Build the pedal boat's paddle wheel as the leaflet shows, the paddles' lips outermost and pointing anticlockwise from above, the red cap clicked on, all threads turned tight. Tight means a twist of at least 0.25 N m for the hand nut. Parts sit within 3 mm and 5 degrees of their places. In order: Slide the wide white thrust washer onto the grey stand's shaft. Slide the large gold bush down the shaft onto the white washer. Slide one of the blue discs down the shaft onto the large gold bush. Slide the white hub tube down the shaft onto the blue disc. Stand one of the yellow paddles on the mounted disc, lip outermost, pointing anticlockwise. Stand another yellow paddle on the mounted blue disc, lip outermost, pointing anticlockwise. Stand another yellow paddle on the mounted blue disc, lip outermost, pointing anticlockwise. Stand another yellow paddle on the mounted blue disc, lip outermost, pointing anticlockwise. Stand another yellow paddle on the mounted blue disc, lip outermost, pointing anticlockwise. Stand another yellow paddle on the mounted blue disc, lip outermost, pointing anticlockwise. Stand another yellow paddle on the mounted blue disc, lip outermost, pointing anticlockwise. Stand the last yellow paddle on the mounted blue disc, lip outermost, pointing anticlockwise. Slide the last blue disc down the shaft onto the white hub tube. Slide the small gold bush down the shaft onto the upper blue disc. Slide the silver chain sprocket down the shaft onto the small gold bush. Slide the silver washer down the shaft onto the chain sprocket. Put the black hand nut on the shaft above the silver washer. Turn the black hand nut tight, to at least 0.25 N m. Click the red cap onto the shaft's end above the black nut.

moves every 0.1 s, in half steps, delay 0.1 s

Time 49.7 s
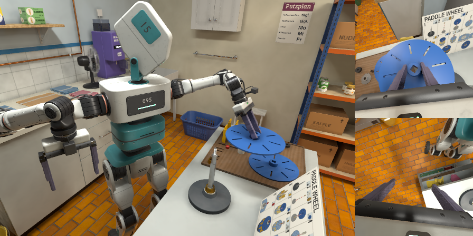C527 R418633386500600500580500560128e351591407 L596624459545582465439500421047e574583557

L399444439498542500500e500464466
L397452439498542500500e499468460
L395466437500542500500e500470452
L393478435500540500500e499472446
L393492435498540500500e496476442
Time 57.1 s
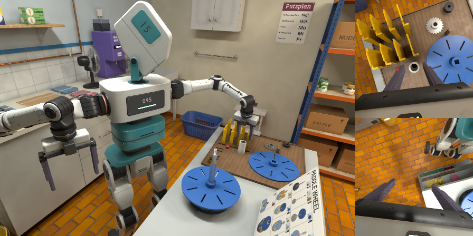C527 R418633386500600500580500560128e350591407 L607667524515597521580500440061e565597578

hold
L500522500
L498540500
L498540500
L500530500500500500460
L500520500500500500460
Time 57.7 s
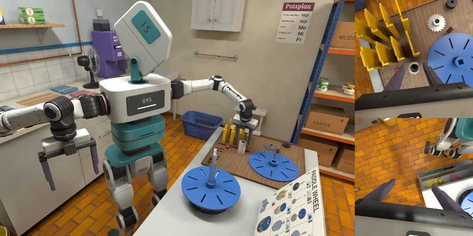C527 R418633386500600500580500560128e350591407 L607673524516597521580500440061e566597578

L500512500500500500460
L500506498
L500502498500500500460
L500502500500500500490
L500502500500500500490
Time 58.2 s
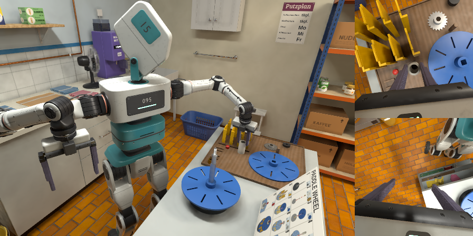C527 R418633386500600500580500560128e350591407 L607676524516597521580500440041e566597577

L500502500500500500490
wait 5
L495476493500502500500
L488450483500508500500
L475432461500524500500
L462426440500538500500
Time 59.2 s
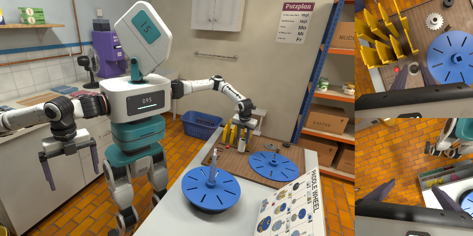C527 R418633386500600500580500560128e350591407 L605669521517597520577500436041e566597577

L456422425500546500500
L451422422500550502500
L449422422500552502500
L449424420500550500500
L449428418500550500500e521464443
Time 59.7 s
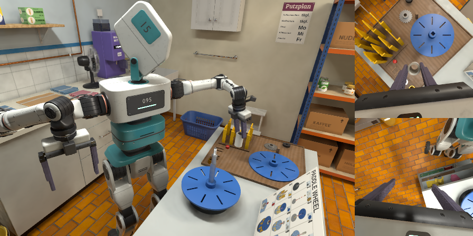C527 R418633386500600500580500560128e351591407 L593648501524596510540500409041e570594569

L449428416500550502500e518458441
L447428416500550502500e516460437
L444432415500550500500e513462430
L444434415500550500500
L444434413498550500500
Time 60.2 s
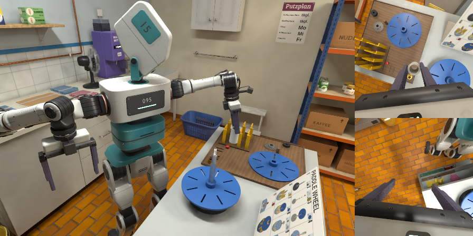C527 R418632386500600500580500560128e351591407 L578629478526596499494501400041e575583552

L444434413498552500500
L442434413498552500500
L440436411498550500500e484452427
L440440411498550500500e475442433
L440444413498550500500e471450431
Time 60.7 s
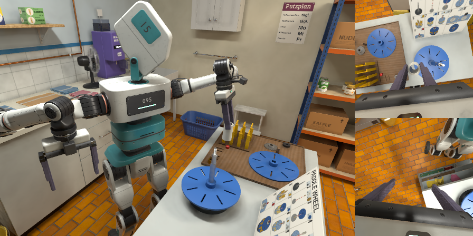C527 R418633386500600500580500560128e351591407 L562611454522597487448500415041e574572531

L442452415498548500500e472468429
L450470424498540500500e476482437
L457490435498532500500e481492448
L467502452498524500500e487498461
L477510467498518500500
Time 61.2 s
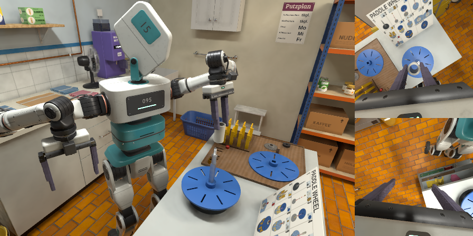C527 R418632386500600500580500560128e351591407 L548602433515597479420500440041e566563513

L488518483500510500500
L495522495
L500518500
L502512500
L500506500
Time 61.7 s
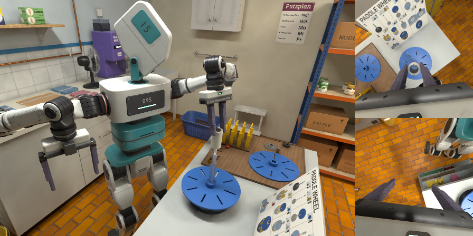C527 R418633386500600500580500560128e350591407 L545607430514597478416500446041e566565509

hold
hold
hold
L502522500
L502546500
L500570500
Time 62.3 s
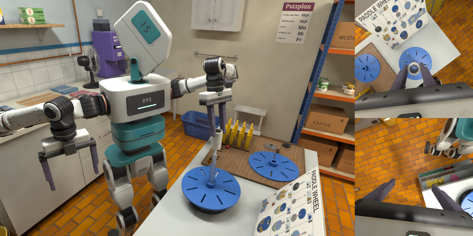C527 R418633386500600500580500560128e350591407 L545609430514597478416500445041e567566509

L500578500e515530508
L500570500
L500552500
L500546500
L500548500
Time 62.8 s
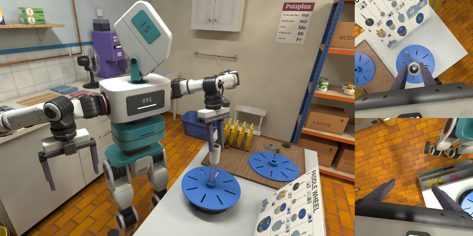C527 R418633386500600500580500560128e350591407 L546627430514597478416500445041e570574510

L500562500
L500578500
L500580500e508532503
L500572500e506526503
L498552500e504520501
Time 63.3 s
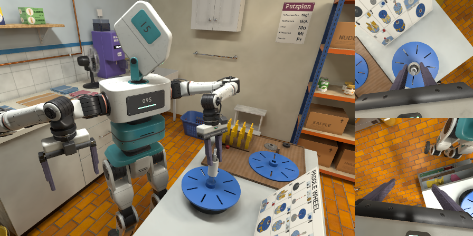C527 R418633386500600500580500560128e350591407 L546645430514597478416500445041e572582510

L498534500
L500520500
L500512500
hold
L500502500
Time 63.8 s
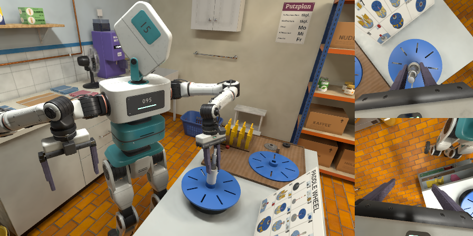C527 R418633386500600500580500560128e351591407 L545654430514597478416500445041e573586510

hold
hold
L500502500500500500519
hold
hold
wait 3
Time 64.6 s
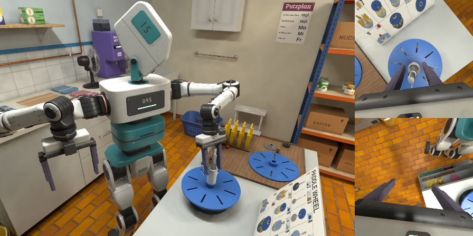C527 R418633386500600500580500560128e351591407 L545655430514597478416500445060e573586510

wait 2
L486486520
L475472544
L477464570500492500500
L490466590502482502500
L522478602504464503500e514488577
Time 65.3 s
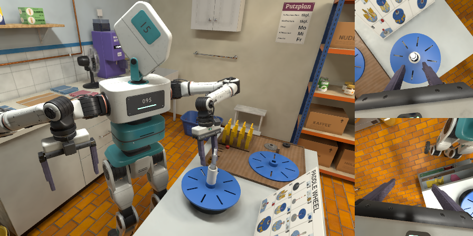C527 R418633386500600500580500560128e351591407 L541649441515596478419500442060e574584515

L551490610507446505500e515496595
L566496614507438507500e510510606
L569498614507436509500e502516611
L571500614505436507500e493520612
L573502611505436507500e484524611
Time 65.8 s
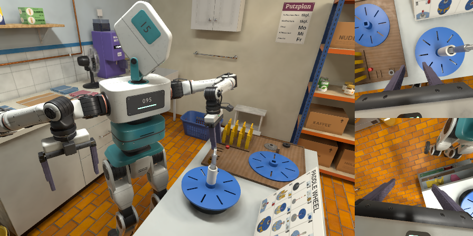C527 R418633386500600500580500560128e350591407 L556646471517598490458499409060e577584542

L575502609505436507500
L577502609503434510466
L577502609503434508500
L575502607503436508500
L574500605501436508500
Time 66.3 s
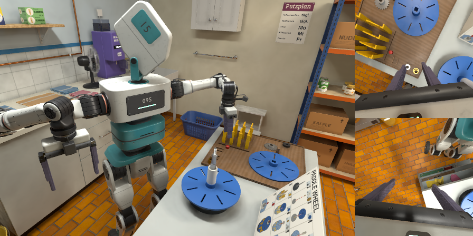C527 R418633386500600500580500560128e350591407 L576646500511599501516499401043e569593571

L574500605499436506500
L575504607499436506500
L576508605497436506500e461526541
L576516601497436504500
L571524598497438504500
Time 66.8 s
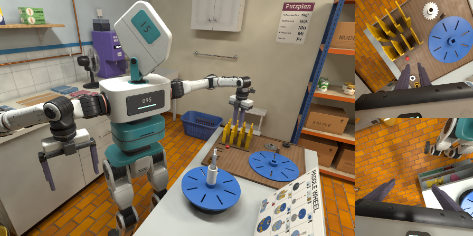C527 R418633386500600500580500560128e350591407 L596648528502600502569500428026e558600588

L557534581498452502500
L544542559498466500500
L527540533500482500500
L512532513
L502520502
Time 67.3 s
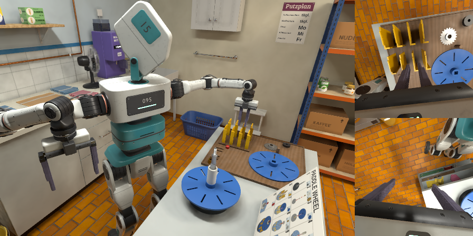C527 R418633386500600500580500560128e350591407 L608657544499600500589501455026e552602593

L500512502500500498500
hold
L500502500
hold
hold
L500518500
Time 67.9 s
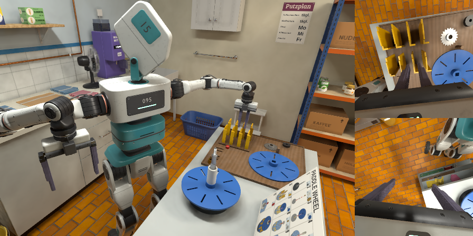C527 R418633386500600500580500560128e350591407 L608659544500600500589500455026e552602594

L500536500e496506503
L498544500e496508503
L500540500
L498532502
L500524500500500500474
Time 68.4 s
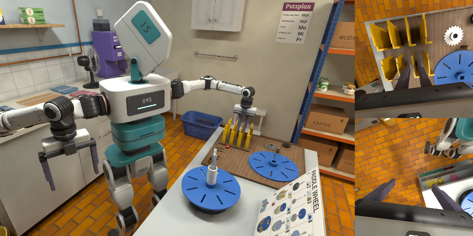C527 R418633386500600500580500560128e351591407 L608669545500600500589500455026e551603594

L500516500
L500508500
L500504500
hold
hold
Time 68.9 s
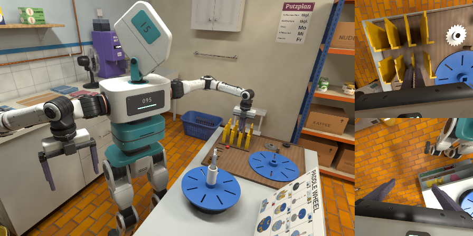C527 R418633386500600500580500560128e351591407 L608672544500600500589500455005e551603594

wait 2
L497476496
L494450489
L485440464
L473444435
L464452410
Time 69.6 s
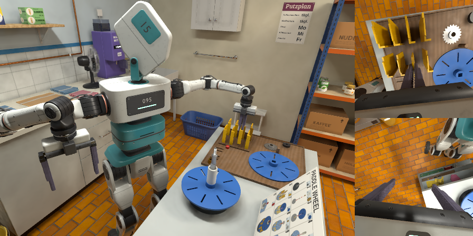C527 R418633386500600500580500560128e351591407 L606663541500600500589500455005e552602593

L460462396
L458470393
L455472391
L455472391498502500500
L455474389
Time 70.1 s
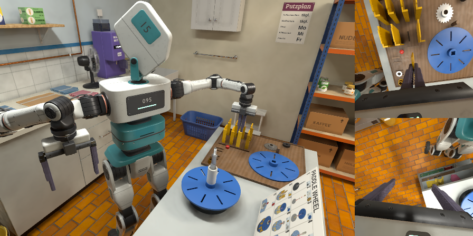C527 R418633386500600500580500560128e351591407 L595653514500600500589500455005e564597581

L455476389e540466418
L455478391
L457476391
L455480389
L455482389
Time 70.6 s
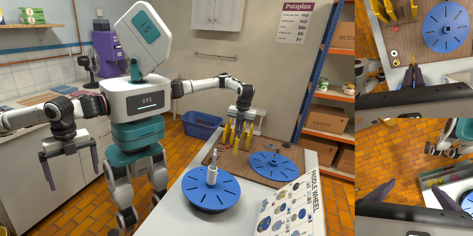C527 R418633386500600500580500560128e351591407 L583646484500600500589500454005e574588558

L455484389e508468394
L455484389e500472393
L455484389498502500500e492478392
L453488391e484482391
L453488389e474482393
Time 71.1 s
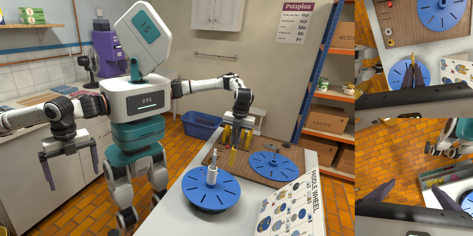C527 R418633386500600500580500560128e351591407 L570642453500600500589501454005e576581528

L449490390e466488394
L447490392e458492395
L440490397e448490398
L433494406
L422496428
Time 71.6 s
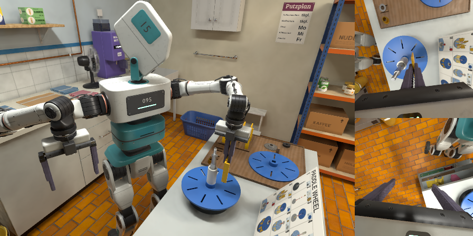C527 R418633386500600500580500560128e351591407 L556639424499600501588501453005e565577498

L417502452
L426514473
L442528487
L467532496e495508491
L488526500e500506498
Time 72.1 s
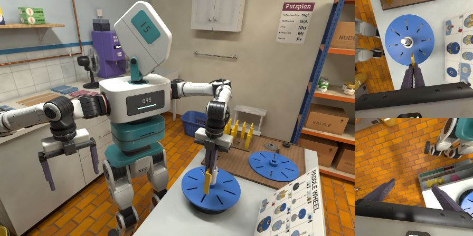C527 R418633386500600500580500560128e351591407 L536642411500600500588500453005e555579484

L496516501e502506500
L500512500e502504500
hold
hold
hold
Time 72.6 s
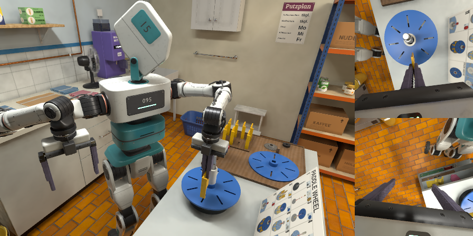C527 R418633386500600500580500560128e350591407 L534646411500600500588500453005e555580484

hold
L500518502
L500536502
L500540502
L502534500
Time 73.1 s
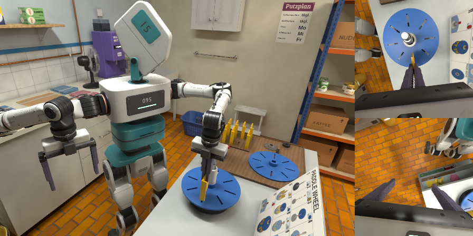C527 R418633386500600500580500560128e350591407 L534651412500600500588500453005e556582484

L502526500
L500518500
L498514500
L500510500
hold
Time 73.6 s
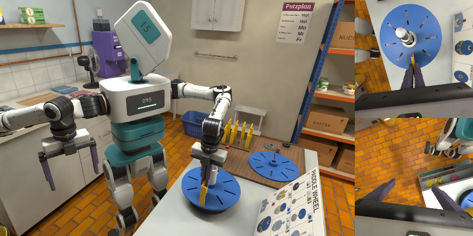C527 R418633386500600500580500560128e350591407 L534657411500600500588500453005e557586484

hold
hold
L500502500500500500518
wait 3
L500500500
hold
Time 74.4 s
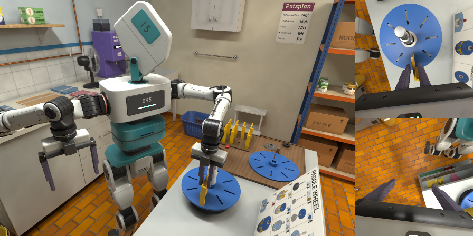C527 R418633386500600500580500560128e350591407 L534658411500600500588500453023e556586483

hold
hold
L500472500
L500444502
L495432511e499462510
L489434526e507462521
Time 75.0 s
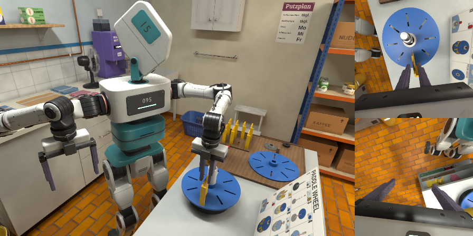C527 R418633386500600500580500560128e350591407 L534650412500600500588500453023e556583484

L481446555e524468541
L475464586500500500503e538472562
L486478609e547480579
L504488621e550490592
L524496622e550502602
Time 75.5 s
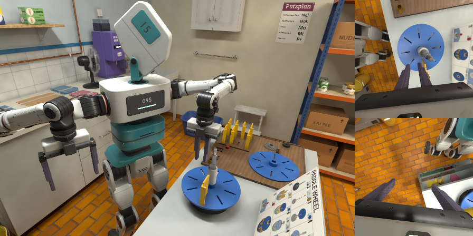C527 R418633386500600500580500560128e350591407 L530639433500600498588499453026e564575497

L540504620e545510611
L552510616e538518618
L557512613e528526621
L559514613504498501500e516528625
L561514613
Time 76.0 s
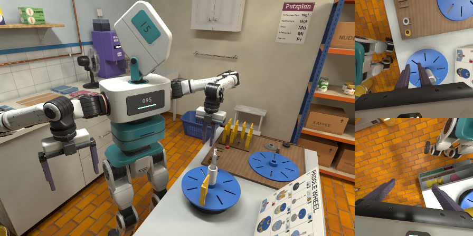C527 R418633386500600500580500560128e350591407 L543640464500600498589499454026e575578529

L563512611
L565510608
L567510608
L567510610
L569508610
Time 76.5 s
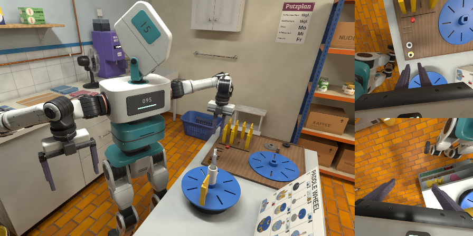C527 R418633386500600500580500560128e350591407 L560643494499600499589500454026e572589564

L569508608
L571510608
L571510608e440542568
L571512608
L570516606e448518547
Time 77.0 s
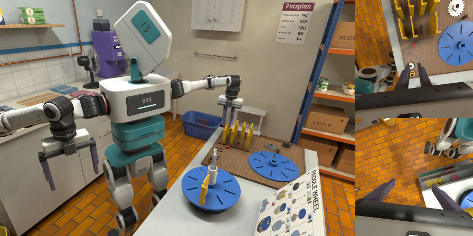C527 R418632386500600500580500560128e350591407 L578645523499600499589500454026e557601589

L570522606e449490545
L568528602502498498500e451480541
L555536583
L540542559
L523542533
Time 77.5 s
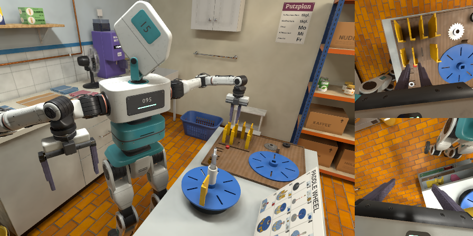C527 R418632386500600500580500560128e350591407 L594653547499600499589500455026e544601600

L508532513
L503520504
L500512502
L502506500
hold
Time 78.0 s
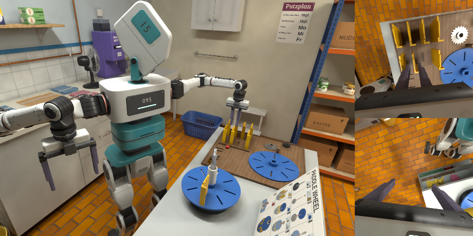C527 R418633386500600500580500560128e350591407 L596659550500600500589500455026e542601601

L500500500
hold
L500504500
L500518500
L500534500
L500542500
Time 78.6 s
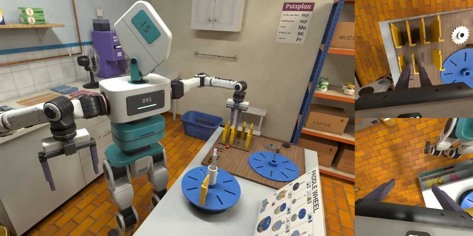C527 R418633386500600500580500560128e350591407 L596662550500600500589500455026e542601601

L500542500
L500532500e496506503
L500522500500502500474
L500514500
L500510500
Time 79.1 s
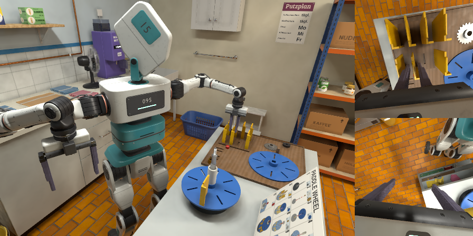C527 R418633386500600500580500560128e351591407 L596671550499600500589500454023e542601601

hold
hold
hold
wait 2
L502478498
L505452495500498500500
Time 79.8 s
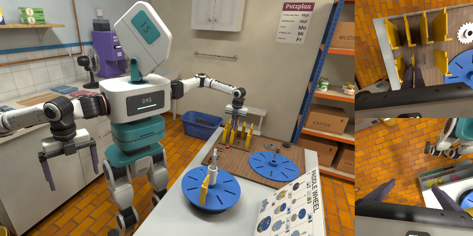C527 R418633386500600500580500560128e351591407 L596671550499600500589500454005e542601601

L512438486500490500500
L519440475500482500500
L514448452502476500500
L501458429502472500500
L486464407500468500500
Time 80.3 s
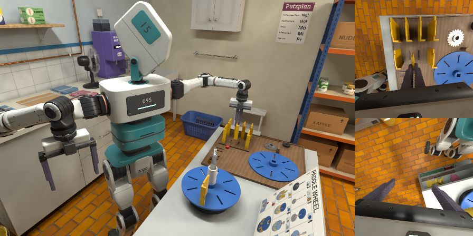C527 R418632386500600500580500560128e351591407 L600656542500600500595500468005e547599597

L478470392498464500500
L473474387500462500500
L469476385500460502500
L467478385498460500500
L467480387498460500500
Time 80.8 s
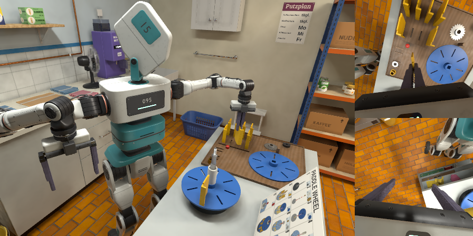C527 R418633386500600500580500560128e351591407 L593648512500600501600500502005e563596582

Re500500502 L467480387498462500500e545478415
L467480387498462500500
L467478385498460500500
L465480386500460500500
L465480388498460500500
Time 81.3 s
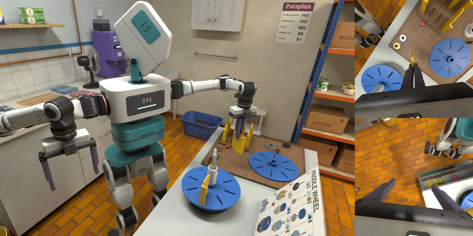C527 R418633386500600500580500560128e351591407 L583643481500600500592500538005e575591557

L465482388498462500500
L465482388498462500500e500474395
L465484386498460498500
L465486386498460498500
L465490386498462500500
